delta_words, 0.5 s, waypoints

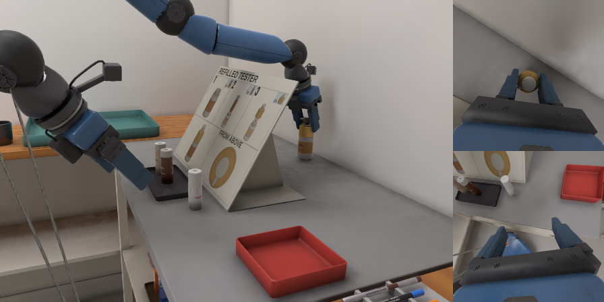R -158 207 579, 47 77 44, 68 0 -73, 92. L 241 246 1100, 30 91 29, 69 -1 -72, 42. Base. Camera 351, 0 29 96, 100 -2 0

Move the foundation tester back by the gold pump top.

R left 1 near 1 L down 9 near 1 tipaway 0 open 25
